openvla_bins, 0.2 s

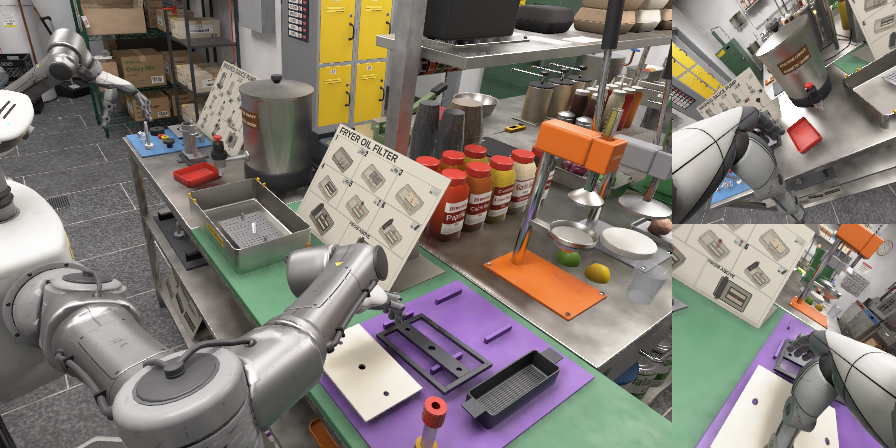R 40 197 864, -6 80 59, 84 -28 47, 104, tips 7 -23 126, 25 126 126, 7 127 127, -11 127 123. L -600 -297 1319, -4 86 51, -72 32 -61, 104, tips 9 10 133, 25 -112 135, 7 -113 135, -11 -113 131. Base. Camera 676, 4 -86 -51

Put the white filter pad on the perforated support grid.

126 146 109 128 128 128 255 128 128 128 128 128 128 128 128 128 128 128 128 128 128 128 128 128 128 255 128 128 128 128 128 128 128 128 128 128 128 128 128 128 128
